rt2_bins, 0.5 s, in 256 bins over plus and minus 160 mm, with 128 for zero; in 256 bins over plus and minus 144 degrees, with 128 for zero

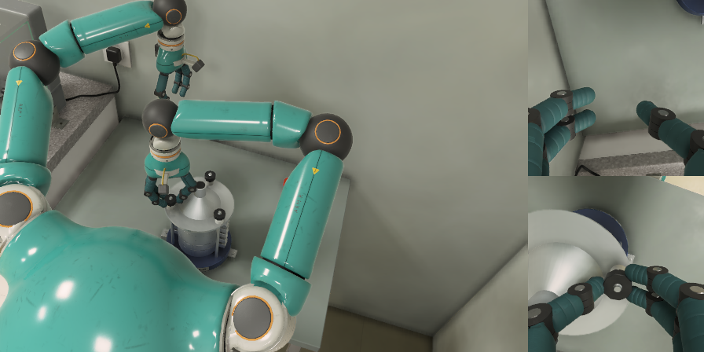R 310 56 203, 2 -3 -100, -44 90 -4, 16, tips 0 -18 145, 12 16 146, -12 16 146. L 561 186 264, 0 0 -100, -100 9 0, 37, tips 0 28 146, 12 -27 146, -12 -26 146. Base. Camera -238 -270 999, 65 15 -74, 35 -93 12

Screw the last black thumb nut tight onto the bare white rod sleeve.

0 127 128 128 130 127 73 253 128 128 128 128 128 128 128 128 128 128 128 128 128 128 128 180 128 128 128 128 128 128 128 128 128 128 128 128
